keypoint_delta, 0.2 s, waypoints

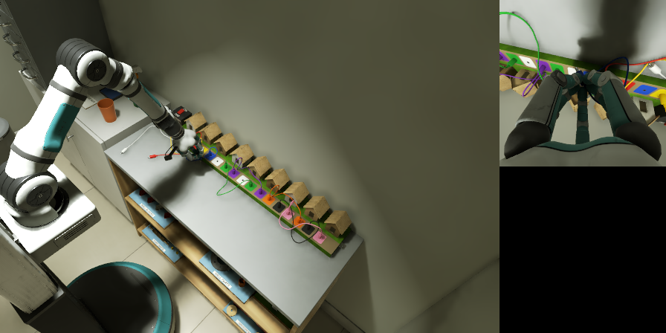R -163 1096 976, 41 90 13, -3 -13 99, 12, tips 0 -13 147, 13 -4 147, 8 12 147, -9 12 147, -13 -4 146. Base. Camera 1203, 4 77 64, 100 -6 0

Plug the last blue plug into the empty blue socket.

R461499537493501517508494504t500500500i500500500m497499498r503499499l500500500 B500500500
